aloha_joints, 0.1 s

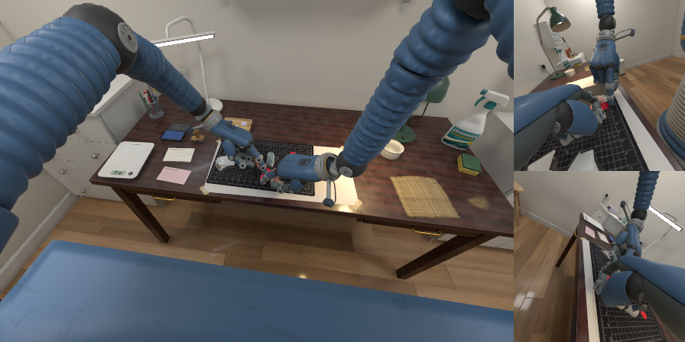R joints 114 -9 6 107 -52 37 -3, 598 -37 13, 13 4 -99, 43 90 9, 0, tips 56 124 151, 50 176 193, 9 64 103, -19 60 95. L joints 99 8 6 61 -139 60 68, 679 165 18, -26 -12 -96, -13 99 -9, 0, tips 56 -124 151, 50 -176 194, 9 -65 103, -18 -60 95. Torso joints 294. Camera 100 13 704, 64 9 -76, 15 -99 0
[1.725, 0.138, 0.111, 1.059, -2.420, 1.050, 1.187, 0.00, 0.056, -0.124, 0.151, 0.050, -0.176, 0.194, 0.009, -0.065, 0.103, -0.018, -0.060, 0.095, 1.994, -0.153, 0.105, 1.870, -0.906, 0.647, -0.046, 0.00, 0.056, 0.124, 0.151, 0.050, 0.176, 0.193, 0.009, 0.064, 0.103, -0.019, 0.060, 0.095, 0.294]

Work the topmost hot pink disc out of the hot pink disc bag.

[1.726, 0.136, 0.110, 1.059, -2.420, 1.048, 1.188, 0.00, 0.056, -0.124, 0.151, 0.050, -0.177, 0.194, 0.009, -0.065, 0.103, -0.018, -0.060, 0.095, 2.008, -0.144, 0.110, 1.869, -0.925, 0.634, -0.029, 0.00, 0.055, 0.124, 0.151, 0.050, 0.176, 0.194, 0.009, 0.064, 0.103, -0.019, 0.060, 0.095, 0.294]
